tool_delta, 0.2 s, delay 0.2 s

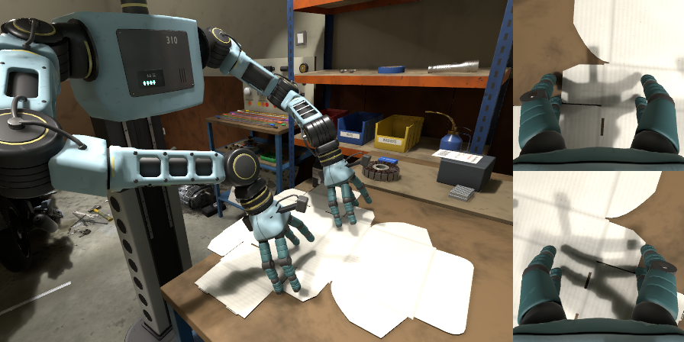R 55 381 439, 47 88 -11, -36 7 -93, 112, tips 19 -66 131, 19 66 131, -19 66 131, -19 -66 131. L 229 381 614, 36 87 -33, -59 -7 -81, 112, tips 19 66 131, 19 -66 131, -19 -66 131, -19 66 131. Base. Camera 1257, -2 39 92, 100 6 0

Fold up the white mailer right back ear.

R443480474503490498500t500500500i500500500m500498501r500500500 L467500483499494499500m500502501 B500500500
